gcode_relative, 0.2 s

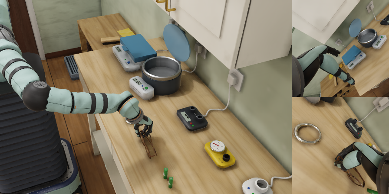R 467 -546 25, -19 0 -98, 98 0 -19, 1, tips 13 30 104, 18 44 105, 3 43 104. L 405 -14 420, 0 0 -100, -100 0 0, 81, tips 13 10 103, 18 -89 104, 3 -89 105. Camera 161 -1309 900, 30 71 -64, 92 -39 0

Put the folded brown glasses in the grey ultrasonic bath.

T1 G91 G1 X0.0 Y0.0 Z0.0 A0.0 B0.0 C0.0 S0.0
T1 M100 (thumb) 0.1 0.9 -0.2
